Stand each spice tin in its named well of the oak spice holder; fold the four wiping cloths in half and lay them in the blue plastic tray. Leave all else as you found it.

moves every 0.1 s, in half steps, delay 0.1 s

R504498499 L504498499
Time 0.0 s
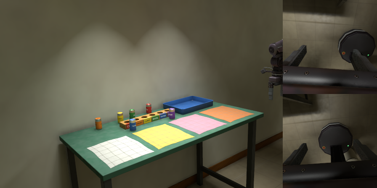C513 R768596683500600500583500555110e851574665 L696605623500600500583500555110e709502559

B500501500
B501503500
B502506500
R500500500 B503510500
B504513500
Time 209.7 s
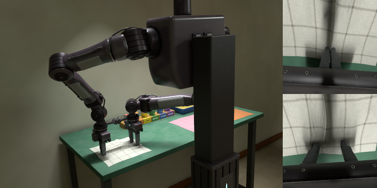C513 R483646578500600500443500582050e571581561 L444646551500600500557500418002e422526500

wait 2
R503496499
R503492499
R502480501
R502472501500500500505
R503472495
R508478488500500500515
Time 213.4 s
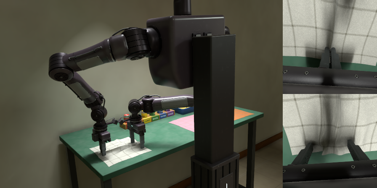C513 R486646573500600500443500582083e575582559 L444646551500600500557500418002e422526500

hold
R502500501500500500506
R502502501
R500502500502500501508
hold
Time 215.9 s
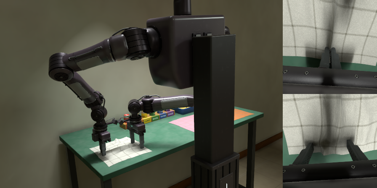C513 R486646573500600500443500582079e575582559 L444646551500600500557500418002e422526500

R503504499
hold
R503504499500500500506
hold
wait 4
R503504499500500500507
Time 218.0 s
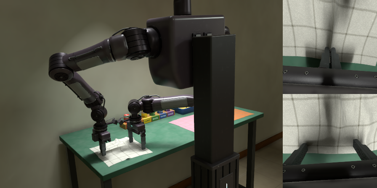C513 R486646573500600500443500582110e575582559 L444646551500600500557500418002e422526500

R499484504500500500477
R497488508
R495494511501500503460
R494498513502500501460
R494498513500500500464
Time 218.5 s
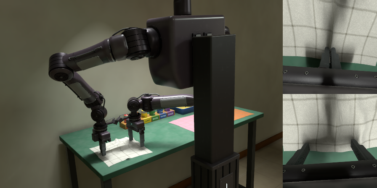C513 R485643575500600500443500582084e574581560 L444646551500600500557500418002e422526500

R496502509
R498506506
R498508503
R500506500
R503504499
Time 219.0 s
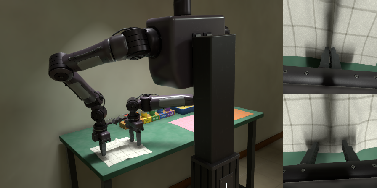C513 R484645577500600500443500582055e572581560 L444646551500600500557500418002e422526500

R503502499
hold
hold
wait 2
R504504498
R504508498
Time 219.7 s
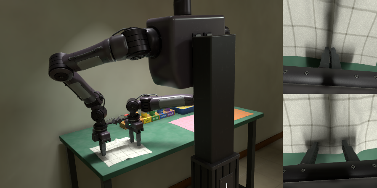C513 R484646577500600500443500582055e572581560 L444646551500600500557500418002e422526500

hold
hold
R503504499
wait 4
R503506499
hold
R503504499500500500495
hold
hold
hold
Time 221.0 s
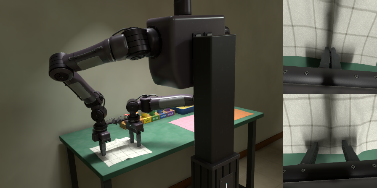C513 R484646577500600500443500582053e572581561 L444646551500600500557500418002e422526500

R503504499500500500497
hold
R503504499500500500496
hold
R503506499499500502495
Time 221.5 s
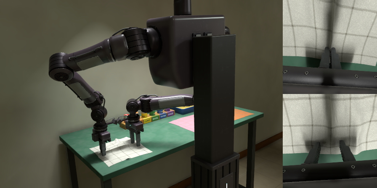C513 R484646577500600500443500582045e572581561 L444646551500600500557500418002e422526500

R503504499
R503504499500500500494
hold
R503504499502500501494
hold
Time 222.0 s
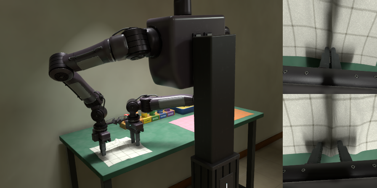C513 R484646577500600500443500582030e572581561 L444646551500600500557500418002e422526500

R503504499500500500494
hold
R502504501500500500495
hold
R502504501499500502494
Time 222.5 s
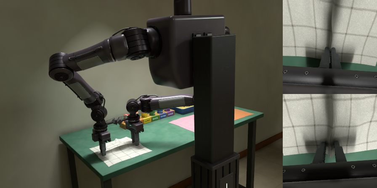C513 R484646577501600500443500582020e572581561 L444646551500600500557500418002e422526500

hold
R502506501502500501493
R502504501502500501493
hold
R503504502500500500495
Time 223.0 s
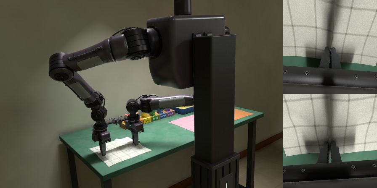C513 R484646577500600500443500582005e572581561 L444646551500600500557500418002e422526500

hold
hold
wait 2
R504498501 L502498497
R504492501 L501490498
R502476501502502501500 L503476499502500501500
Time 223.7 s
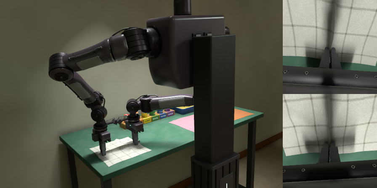C513 R484646577500600500443500582002e572581560 L443646551500600500557500418002e422525500

R502462501503502502500 L504460501503500502500
R503452499503502502500 L504450501503502502500
R502446501503502502500 L502446501503502502500
R501444503503502502500 L502446501
R499446504503502502500 L502446504503502502500
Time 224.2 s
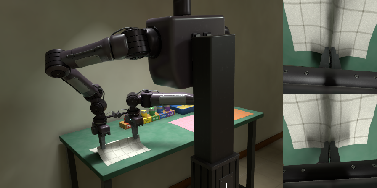C513 R484632577498600503445496583002e573581559 L443632551498600503556503417002e420520493

R502446508507502504500 L503444509507502504500
R504442515508500506500 L505442513508500506500
R508440524512500508500 L507440522510500509500e497476493
R508440532515500510500 L507440529514500512500
R506442533517500511500 L508442534517500511500
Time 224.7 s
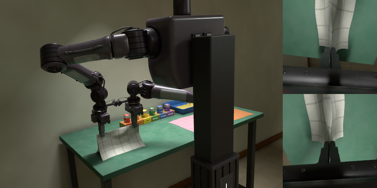C513 R484618582493599511446487583002e576582563 L444618555493599511555513417002e420514489

R508444532515500510500 L508444534515500510500
R506452526513500509500 L506452526513500509500
R505462521512500508500 L504460522512500508500
R504474515 L505474513507500504500
R504484508503500502500 L504484508505500503500
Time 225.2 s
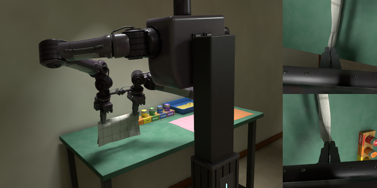C513 R485605590485596523447472580002e578581568 L445605563484596523553528420002e420511488

R503492502 L504492505
R504498501502500501500
L503498499
R503498499
hold
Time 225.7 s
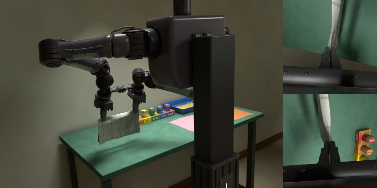C513 R485604590484596524447471580002e579581569 L445604564484596524553529420002e420511488

hold
R503500499
B500499500
B500493500
B501485500
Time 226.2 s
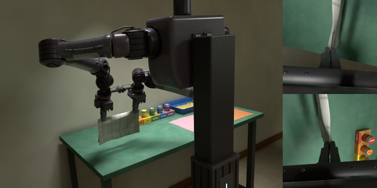C513 R485604590484596524447471580002e580581569 L445604564484596524553529420002e421511489

B502477500
B502470500
B502462499
B503455499
B503450500
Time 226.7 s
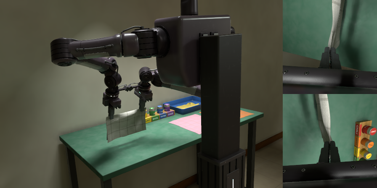C513 R498604600484596524447471580002e594581580 L458604574484596524553529420002e435511501

B503445500
B504440500
B504436500
B504434499
B504432499
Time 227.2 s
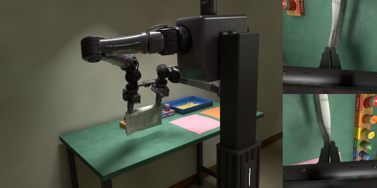C513 R524604620484596524447471580002e621581601 L484604593484596524553529420002e462511521

B504431500
B504430500
B504431499
B505433499
B504436500
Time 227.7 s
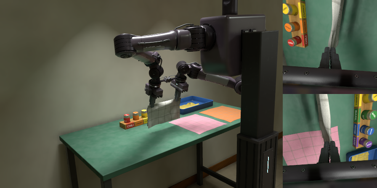C513 R555604643484596524448471580002e651581624 L515604617484596524553529420002e492511544

B504439500
B503444500
B503449500
B503455499
B503461499
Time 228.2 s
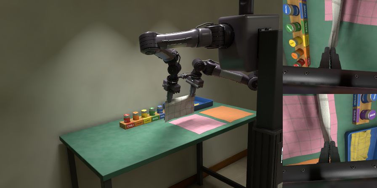C513 R580604663484596524448471580002e675581642 L540604636484596524553529420002e516511562

B502468500
B501475500
B501483500
B501492500
hold
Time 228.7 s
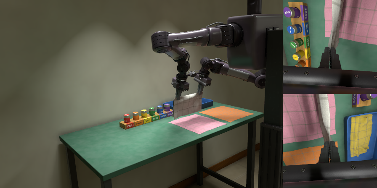C513 R592604672484596524448471580002e685581650 L552604646484596524552529420002e526511570

hold
hold
hold
hold
hold
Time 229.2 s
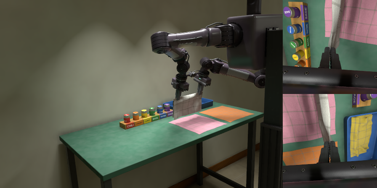C513 R591604671484596524448471580002e685581650 L551604645484596524553529420002e525511570

hold
hold
hold
hold
hold
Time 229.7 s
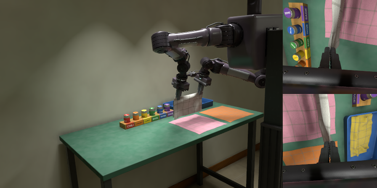C513 R591604671484596524448471580002e685581650 L551604645484596524553529420002e525511570

hold
hold
hold
hold
R507498504 L506496506
R510496514 L510496514
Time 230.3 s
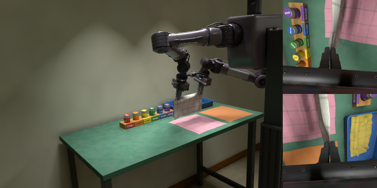C513 R592604672484596524448471580002e685581650 L552604646484596524553529420002e525511570

R518494527502500501500 L518494527502500501500
R525492538 L526492537
R532490553503500502500 L532488550503500502500
R535486562 L538486562
R538486566503500502500 L540486565503500502500
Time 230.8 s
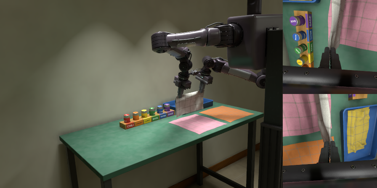C513 R597602682483595526448469580002e689582648 L557602656483595526552531421002e526511585

R539486567503500502500 L541484568e518492584
R538486569503498502500 L538486569503500502500
R535486569505498503500 L535486569505498503500
R529486572506500502500 L530486570505498503500
R520488574506500502500 L522488575505500503500
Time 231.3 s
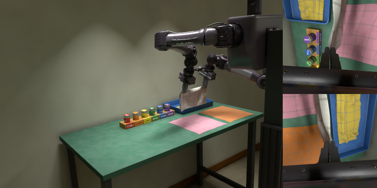C513 R607599701481594528448466578002e689583646 L567599675481594529552534422002e533510606

R514490577505500503500 L514490577505500503500
R508490578507500504500 L511490577505500503500
R504492577507502504500 L505492575507500504500
R499494574507502504500 L499494574507502504500
R492498567507500504500 L491498568507500504500e526496537
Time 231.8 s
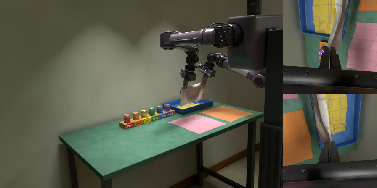C513 R609597723478592533449461577002e683581652 L570597697478592533551539424002e541511620

R484502559508500506500 L483502558508500506500
R478506555508500506500 L476506554508500506500
R473508552508500506500 L473510552508500506500
R468510551507500504500 L470510552509500504500
R468510551507500504500 L468510551508500503500
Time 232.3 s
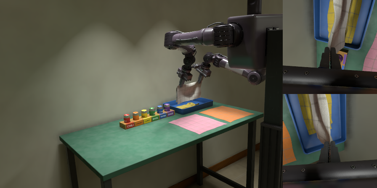C513 R603599740474589538451454574002e681577663 L564599713474589538549546426002e547512626

R471510550508500506500 L470510552507500504500
R471510550508500506500 L471510550508500506500
R471510550508500506500 L472508549508500506500
R473508547507500504500 L471508548508500506500
R475508541507500504500 L474508543507500504500
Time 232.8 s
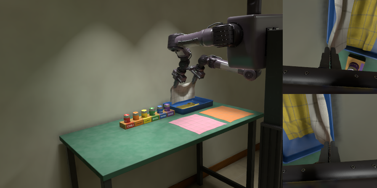C513 R595602755471585544453447571002e678571674 L555602728471585544547553429002e553516632

R477506535507500504500 L478506536505500503500
R483504529 L482504527505500503500
R488502521503500502500 L487502520505500503500
R491500511503500502500 L491500513
R494498506 L497500505
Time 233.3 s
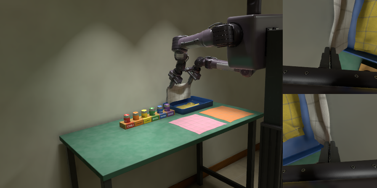C513 R589604764469582547455443569002e675567679 L550604738468582547546557432002e559519635

L498498499
hold
hold
hold
hold
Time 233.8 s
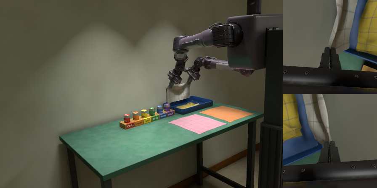C513 R589604765468582548455443568002e675566679 L549604738468582547546557432002e559519636

R501500496 L500498493
R499498494
R499498494
hold
hold
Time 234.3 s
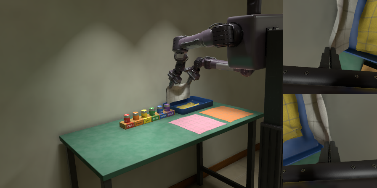C513 R588604764468582548455443568002e675567679 L549604738468582547546557432002e559519635

hold
hold
hold
R502502497 L501502496
R502508497 L501508496e509504504
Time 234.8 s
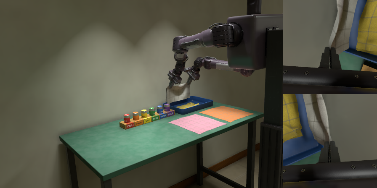C513 R589605764468582548455443569002e675567679 L549605738468582547546557432002e559519635

R503518495 L502518494e513508506
R504526493 L504524493502502501500
R506528494 L506530492
R507528493 L504530491
R508528488 L506530487
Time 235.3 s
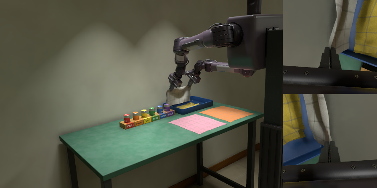C513 R590612763468582548455443569002e677568678 L550612737468582548545558432002e560522636

R509530487 L507528486
R510528485 L509528482
R512526482 L511526481498500499500
R511524481 L512526479
R511524481498498499500 L512526479
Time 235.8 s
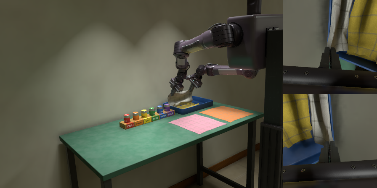C513 R592621759468582547455443568002e680570676 L553621733469582547545557431002e560526634

R513524480 L512526479499500497500
R514524478498500499500e502508487 L512522479
R513522477 L514522476498500499500
R514520476498500499500 L515520474
R517518475 L515518474498500499500
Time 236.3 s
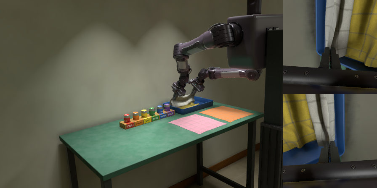C513 R596628753469584546454445569002e683573672 L556628727470583546546555430002e558530632

R517518475498500499500 L517518475
R517520475 L518520473498500499500
R517518475498500499500 L516520472498500499500e503506499
R518516473 L515516474498500499500
R516514472498500499500 L515512474498500499500
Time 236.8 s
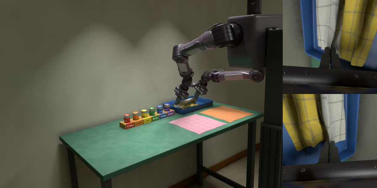C513 R600632747470584544453446570002e689576668 L560633721471584545547554430002e557531631

R516514472497500498500 L517512471497500498500
R518510473 L519512472
R520510470499500497500 L520510470498500499500
R520510470499500497500 L518510469498500499500
R518508473498500499500 L516508472498500499500
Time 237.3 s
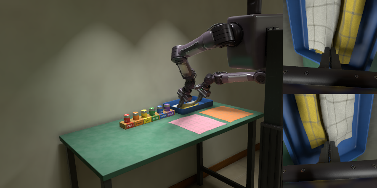C513 R605636740472586543452449571002e694578664 L565636714472586543547551428002e555532628

R514506478 L513508477498500499500
R510504485498500499500 L511504483
R505504489 L507502490
R502500494
hold
